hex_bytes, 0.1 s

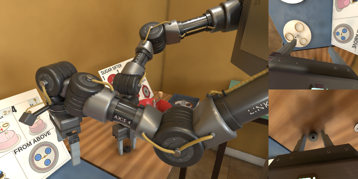R -18 515 613, 0 100 0, 82 0 58, 52. L -180 352 417, 0 100 0, -61 0 79, 110. Base. Camera 528, 1 38 93, 100 -2 0

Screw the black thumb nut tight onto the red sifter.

7FD808806800800800E51800800800800800800000800800800
